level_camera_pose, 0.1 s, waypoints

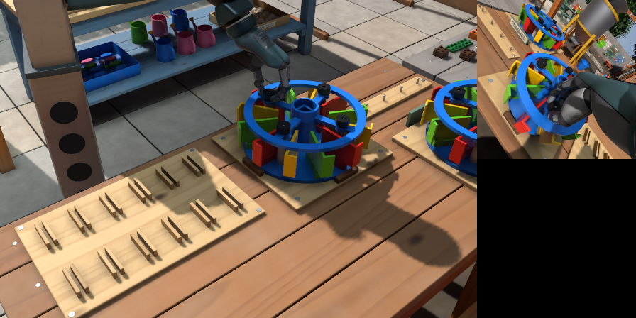R 68 574 919, 0 100 0, 82 0 -58, 14, tips 10 31 124, 27 56 123, 4 64 125. Base. Camera 680, 0 64 77, 100 0 0
R517644480500600500582500442014t500500500i500500500m500500500 B500500500

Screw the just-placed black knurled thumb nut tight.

R517643479508599508571500429000t512536482i493483492m501487494
